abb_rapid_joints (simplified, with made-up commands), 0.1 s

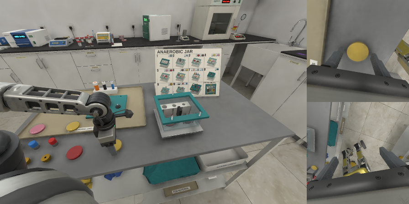R joints 140 57 -101 108 -53 111 -107, 330 -249 360, 0 0 -100, -29 -96 0, 110. L joints 69 89 -92 137 -107 74 5, 264 319 21, 0 -1 -100, -70 -71 0, 72. Torso joints 417. Base. Camera 114 43 452, 68 39 -62, 50 -86 0
T_ROB_R: MoveAbsJ [139.9,56.7,-100.5,108.4,-53.3,110.6,-107.0], v10, fine, tool0;
T_ROB_R: g_MoveTo 110.0;
T_ROB_L: MoveAbsJ [69.3,89.2,-92.3,136.9,-107.1,74.4,5.2], v10, fine, tool0;
T_ROB_L: g_MoveTo 71.7;
Set_torso [416.8];
Set_base [0.0,0.0,0.0];

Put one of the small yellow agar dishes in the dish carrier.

T_ROB_L: MoveAbsJ [68.6,88.9,-92.8,136.5,-108.1,73.6,5.4], v50, fine, tool0;
